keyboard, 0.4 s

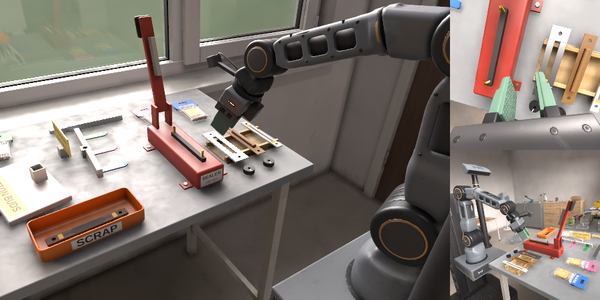R 18 392 748, -40 88 24, 50 0 86, 30. Camera 504, 3 53 85, 100 -5 0

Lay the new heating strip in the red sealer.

> d69 f28 w65 e15 j1 z3
